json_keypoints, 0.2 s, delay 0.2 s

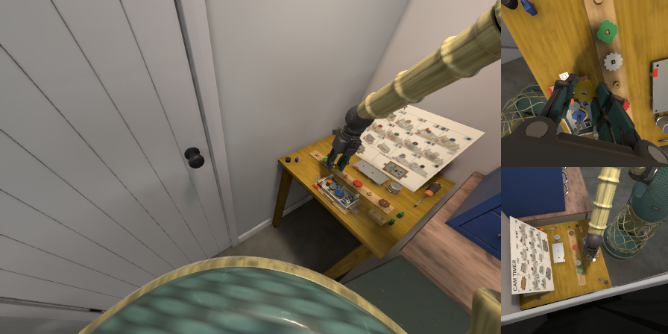R 707 -263 894, 1 0 -100, 11 -99 0, 35. Camera 130 14 1414, 69 12 -72, 17 -98 0
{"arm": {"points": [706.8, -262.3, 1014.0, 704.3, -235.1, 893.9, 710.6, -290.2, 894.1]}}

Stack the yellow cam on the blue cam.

{"arm": {"points": [630.2, -282.4, 1026.3, 616.0, -262.1, 906.3, 643.8, -303.3, 906.3]}}
